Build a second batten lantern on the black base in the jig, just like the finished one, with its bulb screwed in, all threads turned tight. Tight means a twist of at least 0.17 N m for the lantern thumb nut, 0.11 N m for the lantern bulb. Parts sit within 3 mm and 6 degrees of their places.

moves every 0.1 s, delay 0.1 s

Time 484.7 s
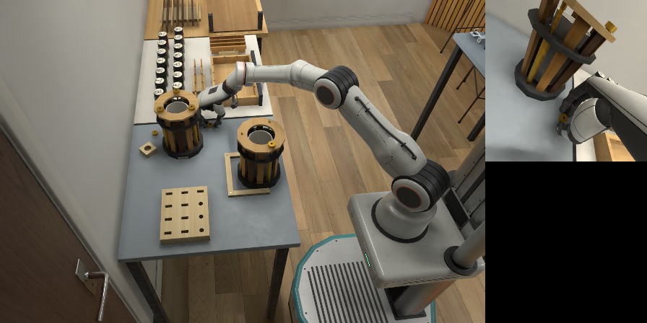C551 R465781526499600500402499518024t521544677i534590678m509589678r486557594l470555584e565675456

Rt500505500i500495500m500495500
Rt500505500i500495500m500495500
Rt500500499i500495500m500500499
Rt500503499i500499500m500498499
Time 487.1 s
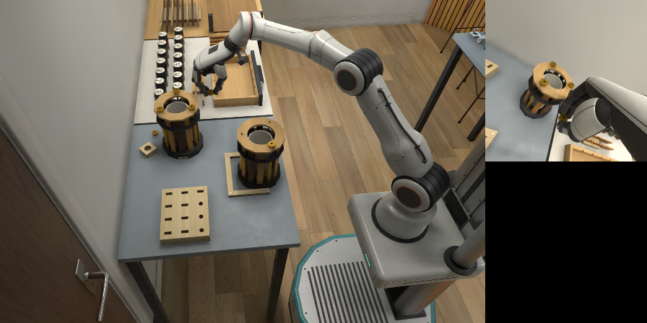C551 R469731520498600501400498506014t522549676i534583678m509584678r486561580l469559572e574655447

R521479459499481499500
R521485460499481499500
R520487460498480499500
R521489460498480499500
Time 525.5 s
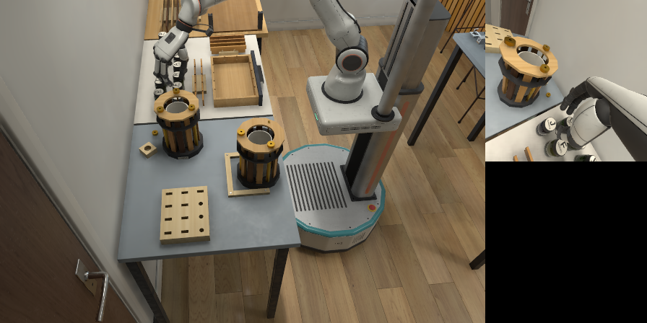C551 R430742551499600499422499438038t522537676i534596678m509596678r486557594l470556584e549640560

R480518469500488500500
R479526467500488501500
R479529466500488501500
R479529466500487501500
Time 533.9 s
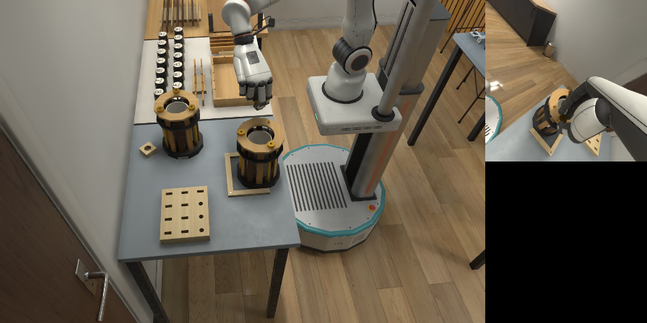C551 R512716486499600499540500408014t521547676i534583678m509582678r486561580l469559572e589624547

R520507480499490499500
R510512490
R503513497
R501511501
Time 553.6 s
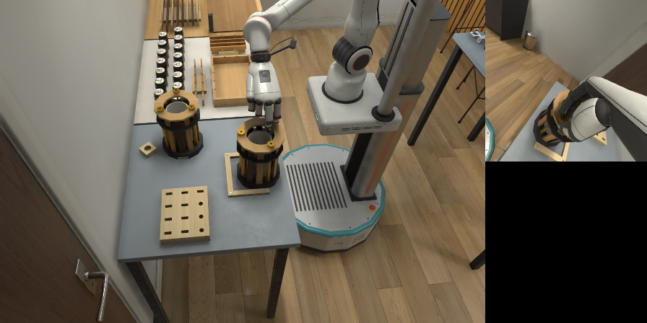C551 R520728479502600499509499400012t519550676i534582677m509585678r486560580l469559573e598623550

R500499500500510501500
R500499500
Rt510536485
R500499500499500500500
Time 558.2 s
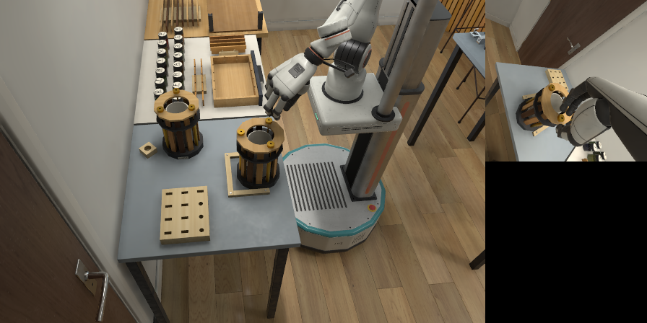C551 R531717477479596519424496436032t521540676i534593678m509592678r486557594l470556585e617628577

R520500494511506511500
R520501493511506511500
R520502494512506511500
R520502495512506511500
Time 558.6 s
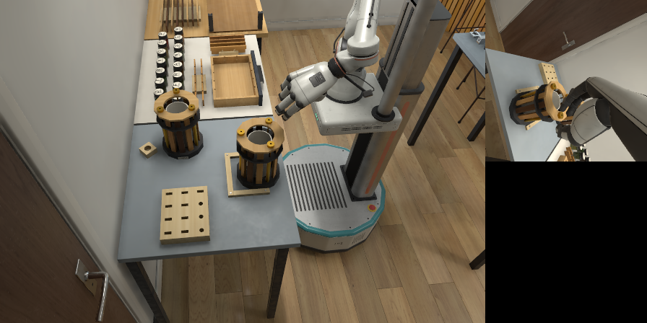C551 R539716475464587534420490441032t521540676i534593678m509592678r486557594l470556585e606625572

R520502495512507511500
R518509495511506509500
R516520496510505508500
R509533499507504505500
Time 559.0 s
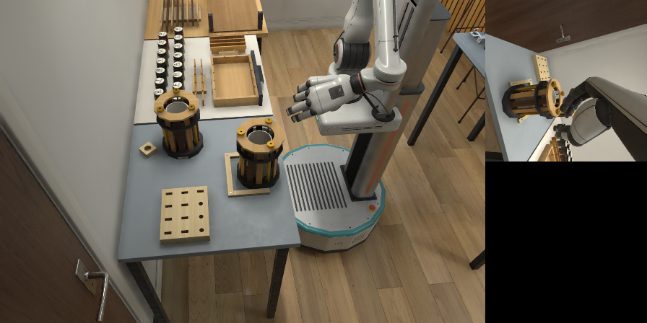C551 R546716473453573549417483447032t521540676i534593678m509592678r486557594l470556585e602623555

R503543501504502501500
R499548503
R499549503
R499549502
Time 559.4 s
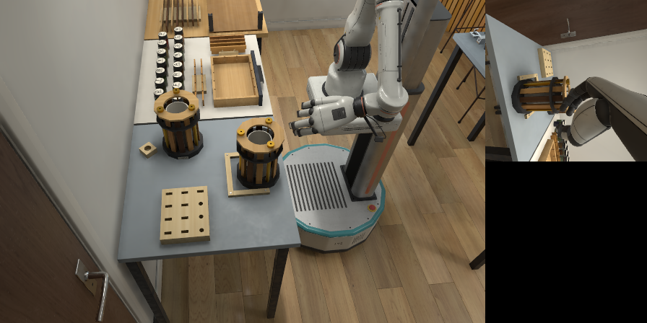C551 R549733473451567556416482448032t521540676i534593678m509592678r486557594l470556585e603624537

R499549501
R499548501
R499548501
R498546501
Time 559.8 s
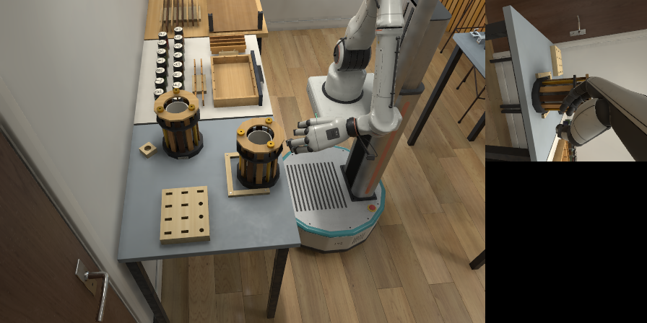C551 R548755473452567556416483448032t521540676i534593678m509592678r486557594l470556585e603629518

R497546501
R495539501
R492526501
R491515500
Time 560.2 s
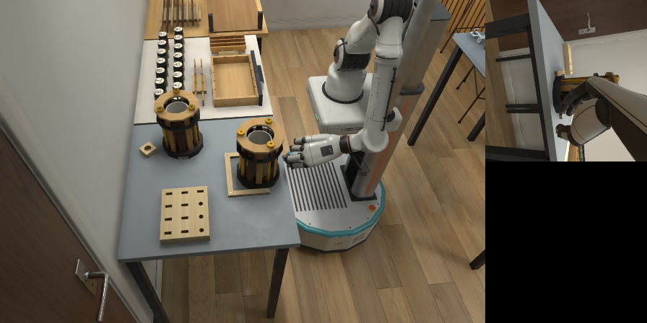C551 R547774473452567557416483448032t521540676i534593678m509592678r486557594l470556585e603638501

R492509500
R492505500
R491501500
R490499500
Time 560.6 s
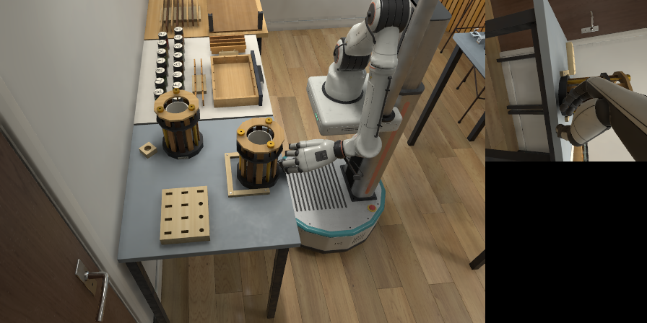C551 R543780473452568556416483448032t521540676i534593678m509592678r486557594l470556585e601641497

R490499500
R489500501m500504501
R487500501m500508502
R485500502i500502501m500511503
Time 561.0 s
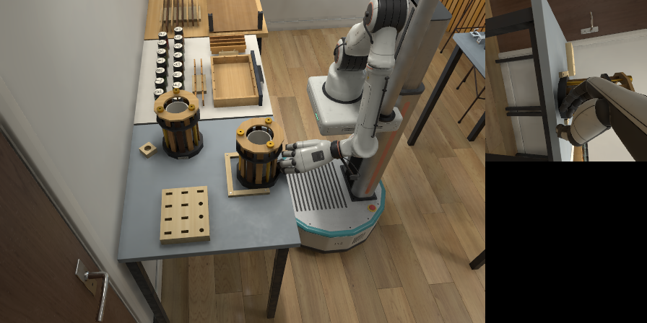C551 R540779472451568555417483447027t521540676i533591677m509585676r486557594l470556585e600642497

R484501502m500515504
R485501502i501506502m500518505
Ri501507502m500521505
Ri501509502m500523505
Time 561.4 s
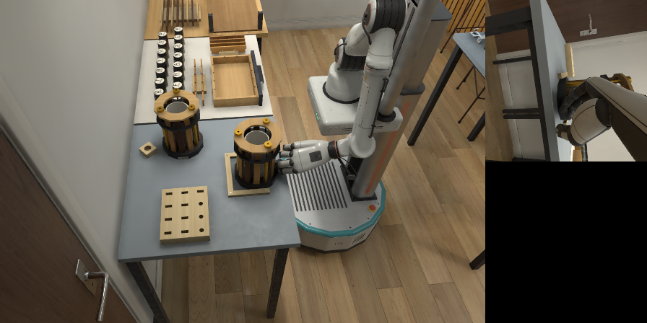C551 R538779472449567554418481446023t521540676i533587677m509581675r486557594l470556585e598642496

Rm500525505
Ri501509502m500524505
Rm500525505
Ri501508502m500525505
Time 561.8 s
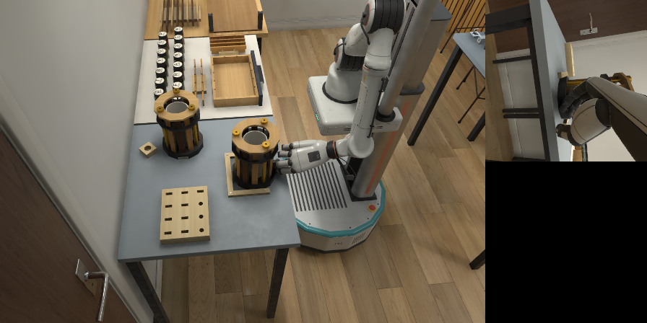C551 R537780472450567555418482446027t521540676i533591678m509587676r486557594l470556585e598642496

R508496501m500523504
R527492503i501505501m500523505
R531479503i500498499
R523464503i499495499m500491499
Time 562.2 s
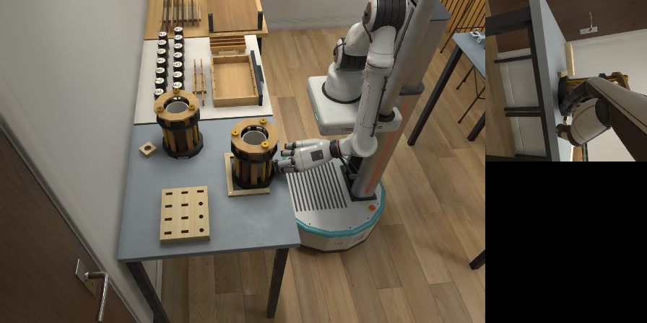C551 R540779472451567555417482447040t521540676i534598679m509605680r486557594l470556585e601641498

R511454502i499495499m500483497
R504451502m500483496
R501449501m500491498
R500449502m500496499
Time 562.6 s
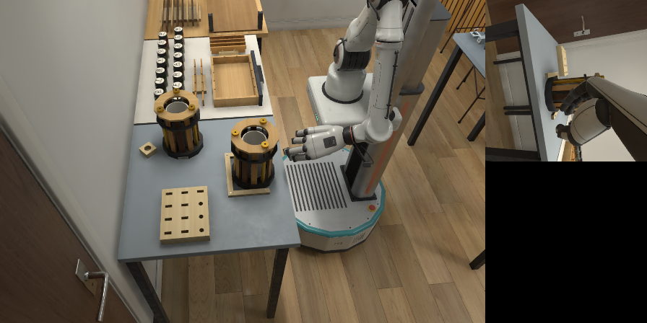C551 R548760473451568555417483448034t521540676i533593678m509596679r486557594l470556585e603631515

R501449501
R501449501
R501450501
R500450502
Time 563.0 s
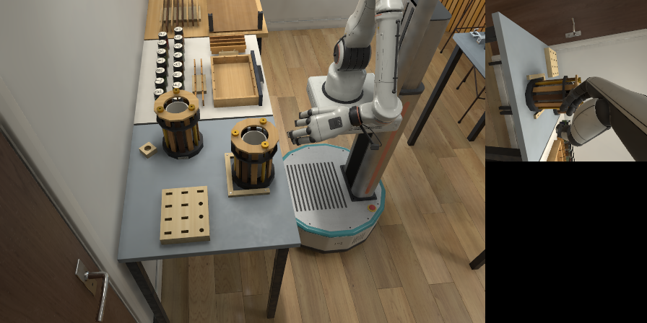C551 R549738473452568555416483448031t521540676i533593678m509593678r486557594l470556585e603624534

R501448502
R501450501
R500464501
R500484501
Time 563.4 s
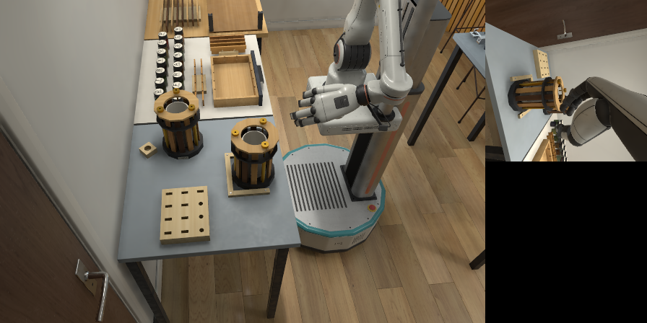C551 R549717473452568555416483448031t521540676i533593678m509593678r486557594l470556585e602623548

hold
hold
hold
Rt500496500i500504500m500505500
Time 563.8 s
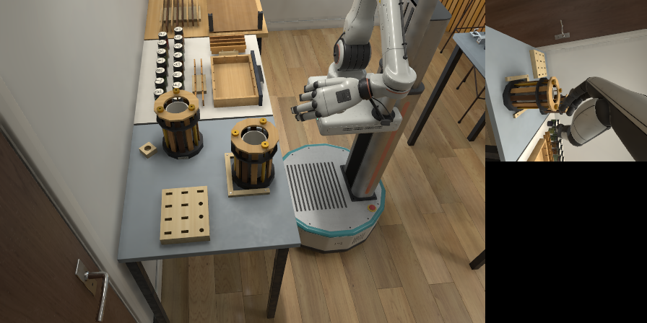C551 R549713473452568555416483448031t521540676i533593678m509593678r486557594l470556585e602623550

Rt500490500i500510500m500510500
Rt500485500i500515500m500515500
Rt500483500i500517500m500517500
Rt500482500i500517500m500517500
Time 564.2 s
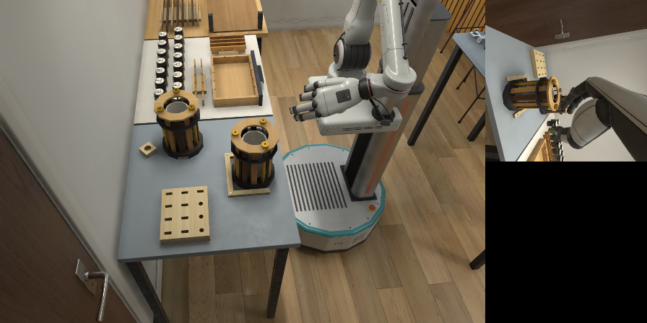C551 R549713473452568556416483448050t521531676i533602678m509602678r486557594l470556585e602623550

Rt500482500i500517500m500517500
Rt500482500i500517500m500517500
Rt500482500i500518500m500518500
Rt500482500i500518500m500518500
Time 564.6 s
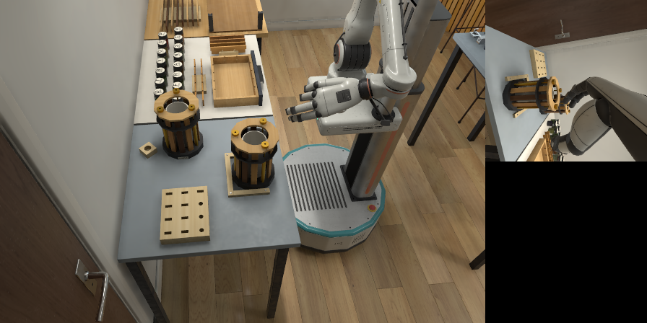C551 R549713473452568556416483448094t521509677i534624679m509624678r486557594l470556585e602623550

Rt500482499i500513500m500518500
Rt501487499i500508500m500513500
Ri500507499
hold
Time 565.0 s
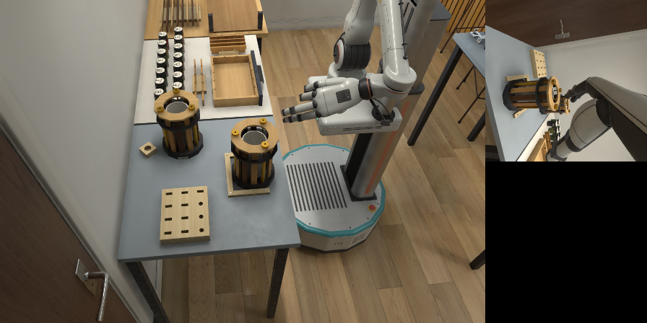C551 R549713473452568556416483448136t521486676i534644678m509646678r486557594l470556585e602623550

Ri500503499m500501500
hold
hold
hold
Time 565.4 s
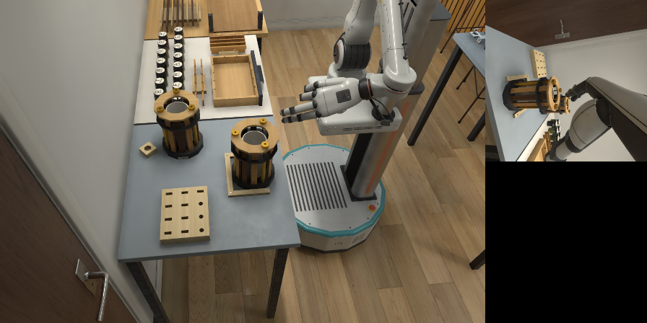C551 R549713473452568556416483448136t522485675i534649677m509649678r486557594l470556585e602623550

hold
hold
hold
hold
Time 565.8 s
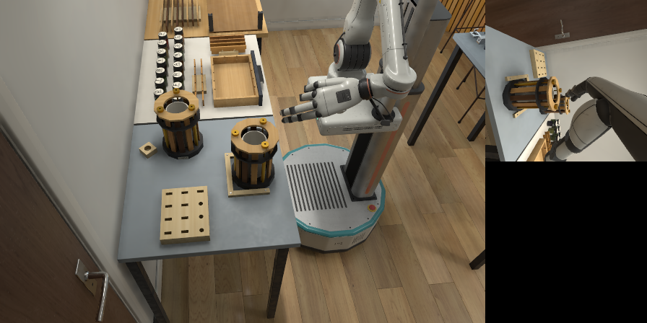C551 R549713473452568556416483448136t522484675i534649677m509649678r486557594l470556585e602623550

hold
hold
hold
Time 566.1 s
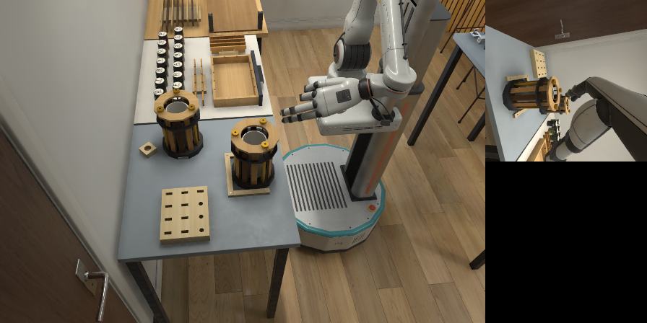C551 R549713473452568556416483448136t522484675i534649677m509649678r486557594l470556585e602623550

hold
hold
hold
hold
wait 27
done
